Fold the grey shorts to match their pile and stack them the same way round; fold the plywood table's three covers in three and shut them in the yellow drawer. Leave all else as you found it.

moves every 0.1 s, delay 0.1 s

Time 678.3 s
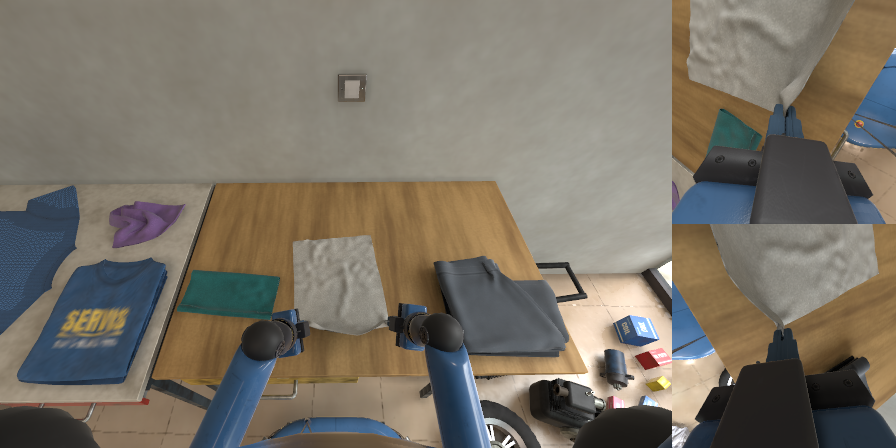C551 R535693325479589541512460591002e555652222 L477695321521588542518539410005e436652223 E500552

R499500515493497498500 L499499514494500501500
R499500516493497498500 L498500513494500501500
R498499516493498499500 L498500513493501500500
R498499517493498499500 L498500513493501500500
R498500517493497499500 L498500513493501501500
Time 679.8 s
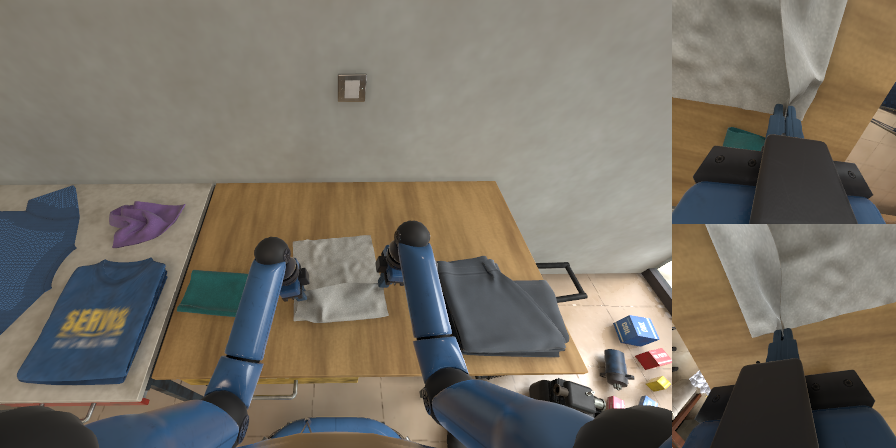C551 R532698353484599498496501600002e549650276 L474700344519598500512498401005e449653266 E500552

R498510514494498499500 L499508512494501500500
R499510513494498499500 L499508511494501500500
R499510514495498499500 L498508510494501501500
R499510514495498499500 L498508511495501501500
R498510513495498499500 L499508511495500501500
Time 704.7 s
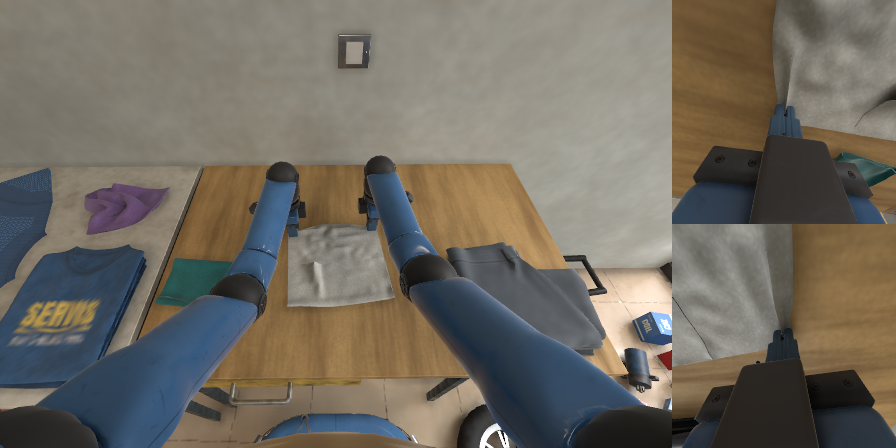C551 R526685394500600501490499599003e540622315 L466685388500600501510501401003e454629309 E500552

R501492495504500500500 L500492495504500500500
R500487493505500501500 L501487493505500501500
R500485491506500501500 L501484492506500501500
R501485491507500501500 L501484491507500501500
R501486491507500501500 L501486491507500501500
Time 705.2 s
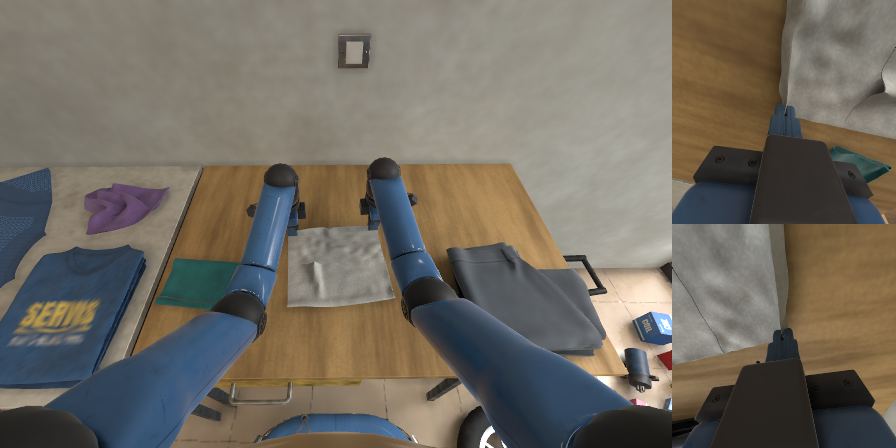C551 R526679391499600510490490599003e541630308 L466679385499599510510510401003e454634303 E500552

R501487490507500500500 L501488491507500500500
R501489490506500500500 L501490490506500500500
R501491489505500501500 L501491489505500501500
R501491488506500501500 L501491488506500501500
R502492487506500500500 L501492487506500501500
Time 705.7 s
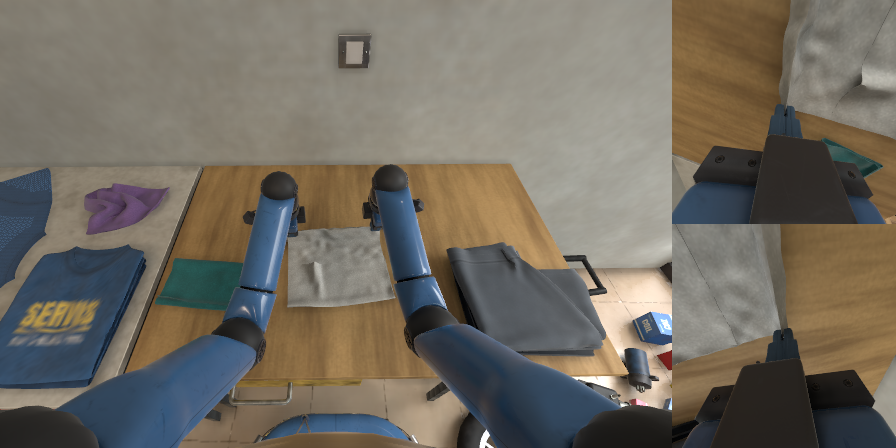C551 R527672384497597523490476597003e543640296 L467672378498597524510524403003e454643291 E500552

R502493486506500500500 L501493487506500501500
R501494486505500501500 L502494486505500500500
R501495486505500501500 L502495486505500500500
R501497486505500500500 L502497486505500501500
R502499485504500500500 L501499485504500501500
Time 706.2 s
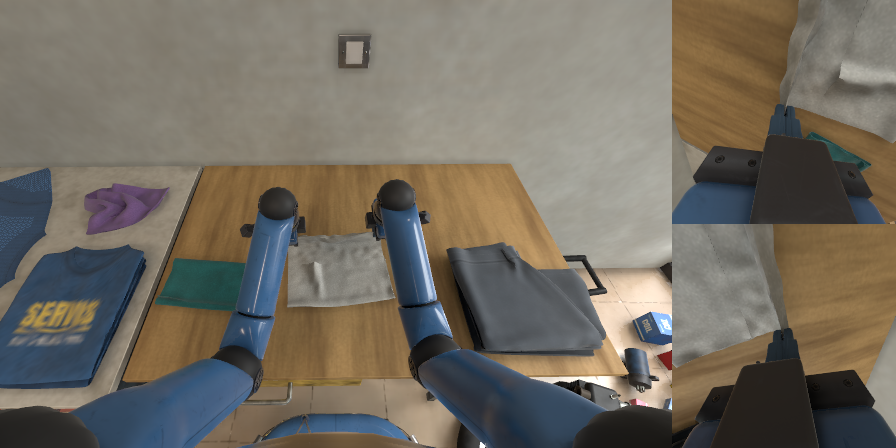C551 R527669376497594534490466594003e544646285 L468669371497594534510534406003e453648281 E500552

R502501485504500501500 L501500485504500500500
R501502485504500501500 L502502485504500500500
R501502484504500500500 L502503485504500501500
R502503484504500500500 L502503485503500501500
R502504485503500500500 L502503485503500500500
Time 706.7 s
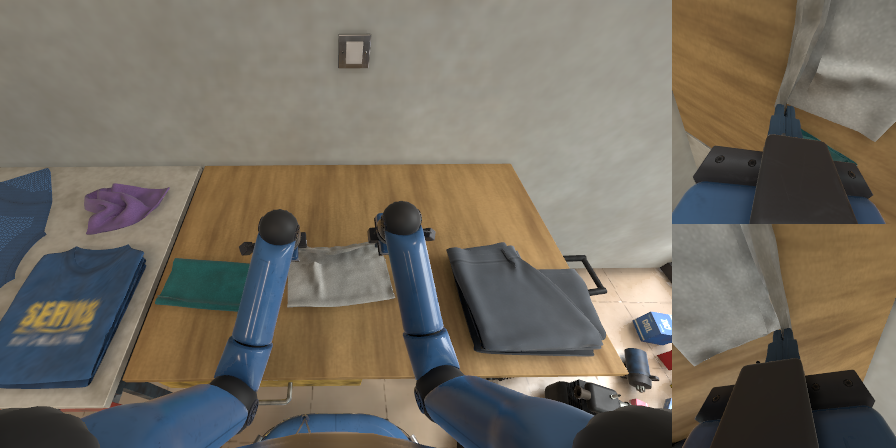C551 R528670369496591540491459591003e546650276 L469670363496591540509541409003e452651272 E500552

R501504485502500500500 L501504485503500500500
R501504485502500500500 L501505485502500500500
R502505485502500500500 L502505486502500500500
R502507485 L502506486
R501509485501500501500 L502509485501500500500
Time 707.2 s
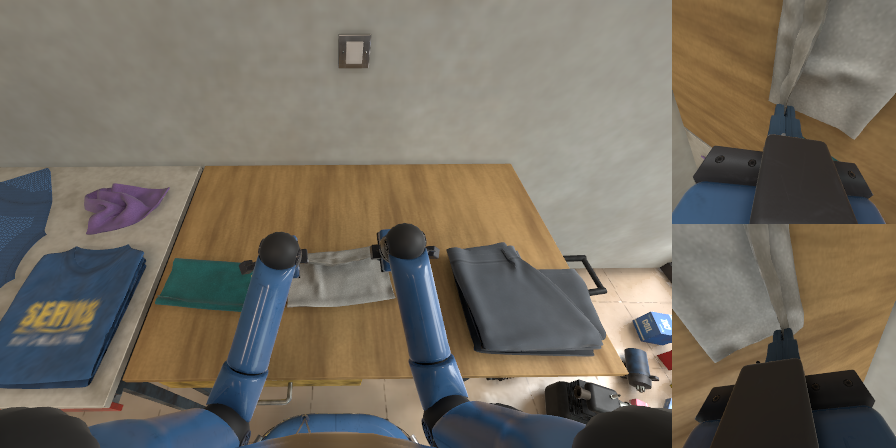C551 R529673359496590544491456589003e549654263 L470673354496589545509545411003e449654259 E500552

R501510485 L501511484501500500500
R502511484501500500500 L501511484
R502511485502500500500 L502511485501500500500
R501511487 L502511487
R501509489 L501510489501500500500
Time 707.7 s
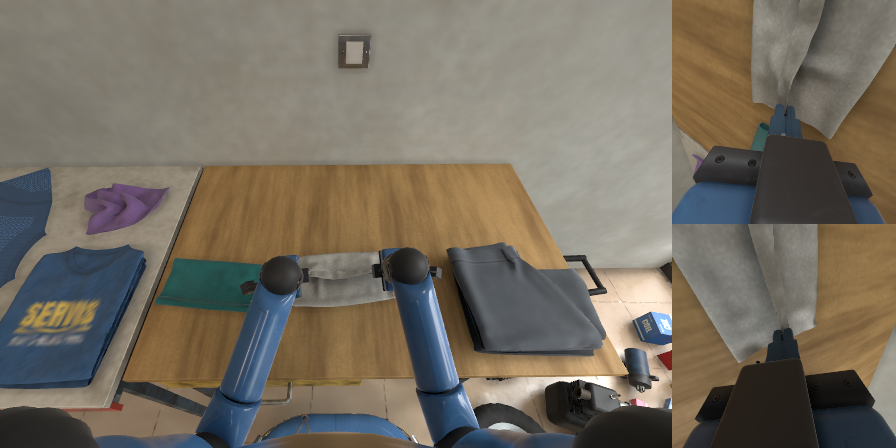C551 R530679351495588546491453588003e551655251 L471679346495589546509546412003e446655249 E500552

R501507492 L501507493
R500505495 L500504496
L500502498
hold
hold
hold
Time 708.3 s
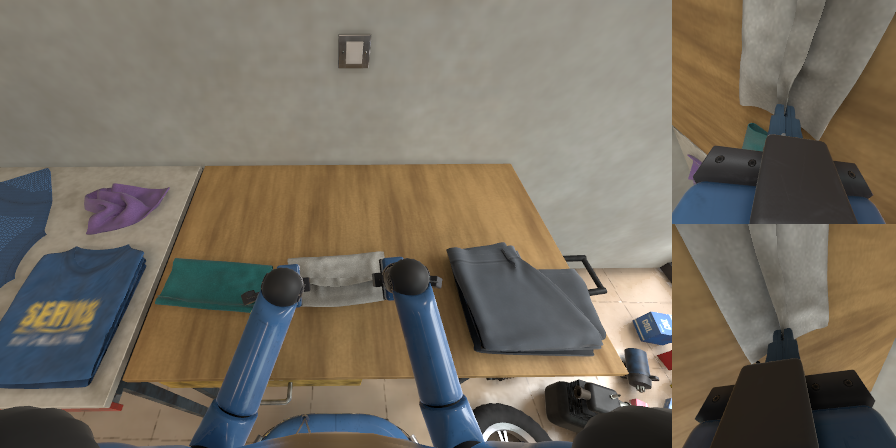C551 R530681349495589546491454588003e552655248 L471682344495588547509547412003e445655246 E500552

hold
hold
R501500501
L500500501
R500500500
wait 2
R500500498 L500500498499500500500
R500500497498500500500 L500500497498500500500
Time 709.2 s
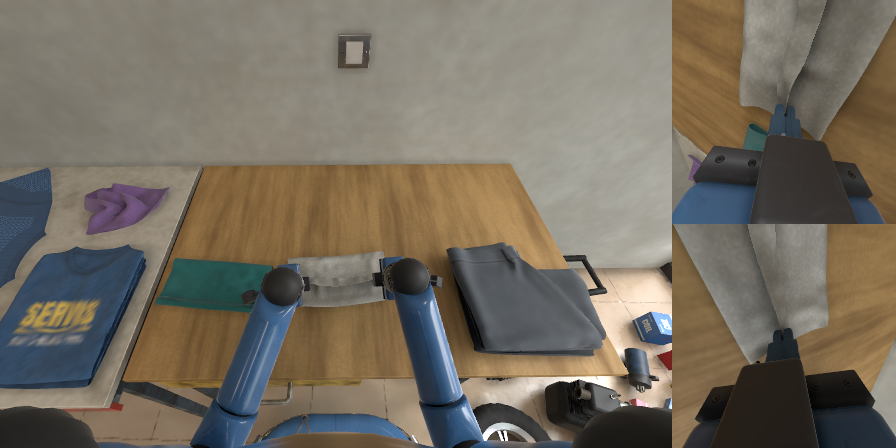C551 R530682349495589546491454588003e552655248 L471682344496588547509547412003e445655246 E500552

R500500496496500499500 L501500496496500500500
R501501496495500499500 L501501495495500500500
R501502496495500500500 L500501496495500499500
R500501497495500500505 L500501497495500499505
R500500498495500499500 L500501498495500500500
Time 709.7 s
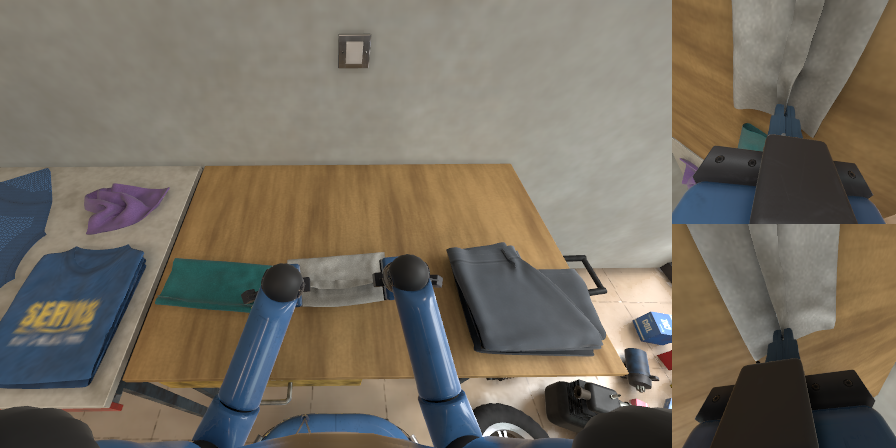C551 R531682347496592539491461591003e551655251 L471682342496592539510539409003e446655249 E500552

R500500499495500499509 L500501499495500500509
R500501499495500499500 L500501499495500499500
R501501499495500500515 L501500499495500499506
R500500499497500500500 L500500499496500500500
R500500499498500500500 L500501499
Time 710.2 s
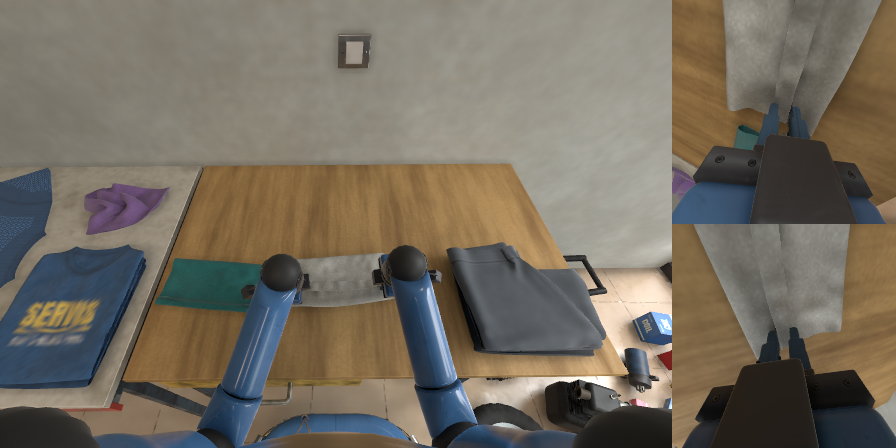C551 R531683346497595531490469594018e550655255 L471683341497595531510531406018e447655253 E500552

R500500498 L500500498
R501500496 L500500496
R501500494 L500500495
R501500493 L501500494
R500500492 L501500492
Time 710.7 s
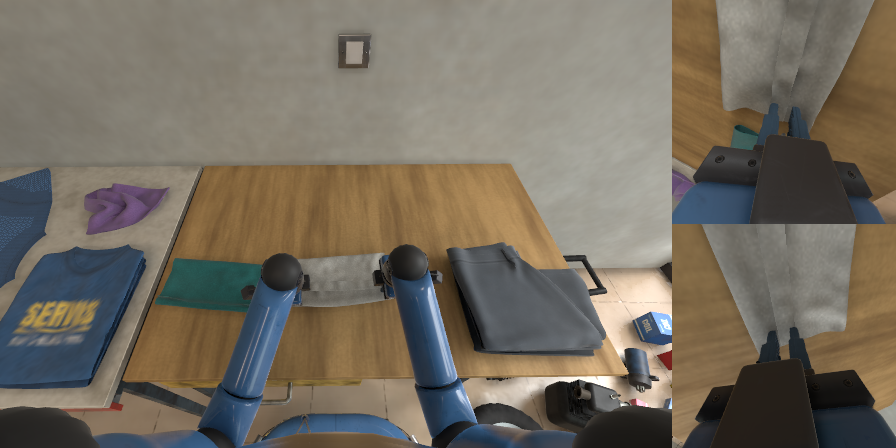C551 R531683344497596529490470595018e550655254 L471683340497595530510530405018e447655252 E500552

R500500492 L501500491
R501500491 L501500490
R501500490 L501500490
R501500490 L501500490
R501500491 L501499491
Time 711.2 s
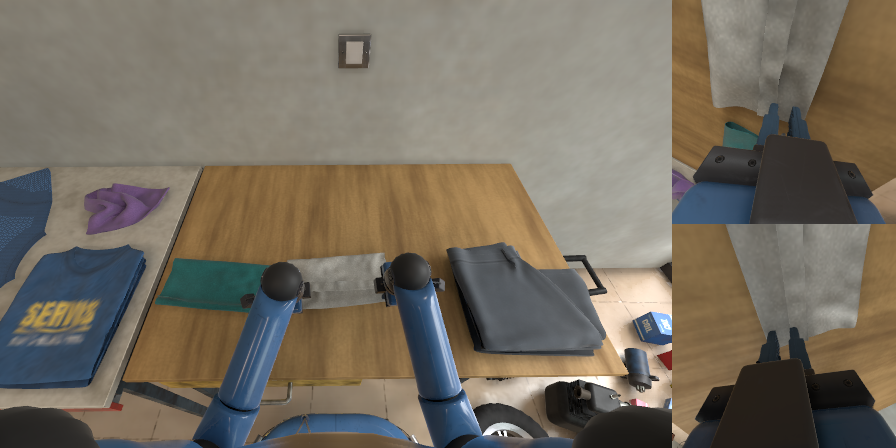C551 R531683339497596529490470595018e552655249 L472683334497595530510530405018e445655247 E500552

R501500491 L501500491
R501500492 L501500492
R501500494 L501500494
R500499495 L500500495
R500497496501500500500 L500497496501500500500
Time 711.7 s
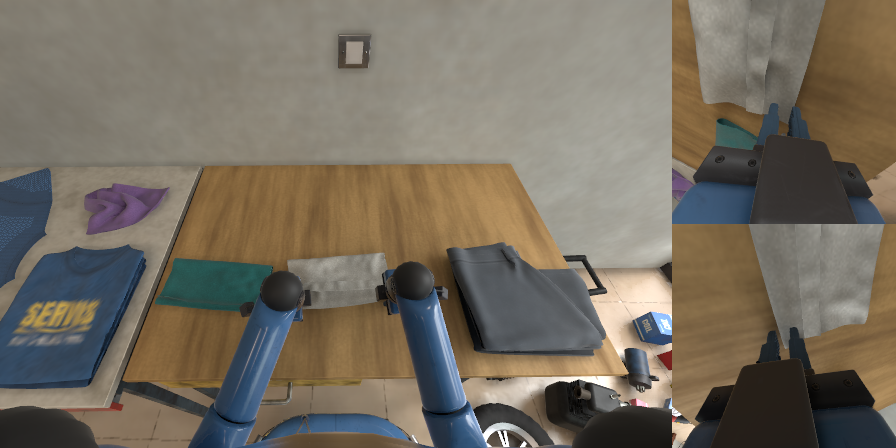C551 R532683335497596529490470595018e553655246 L472683330497595530510530405018e444655244 E500552

R500494497503500500500 L500494497502500500500
R500490497505500500500 L501490497504500500500
R501487497506500500500 L501486497507500501500
R501484498507500501500 L500484498508500501500
R500483498508500501500 L500483498508500501500
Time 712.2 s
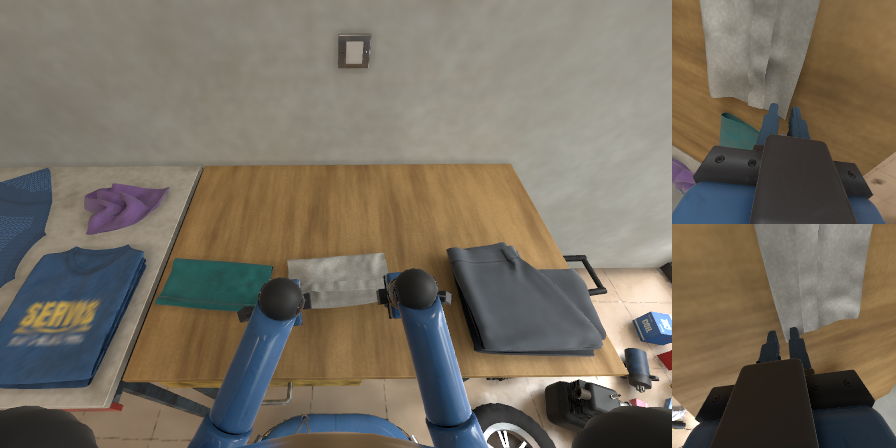C551 R532678333496593537490463592018e554655240 L472678328496593538510538408018e442655240 E500552

R500484498508500501500 L500483499508500501500
R500485499508500501500 L500486499507500501500
R500489499506500501500 L500490499505500500500
R500493500503500500500 L500492499504500500500
R500496500
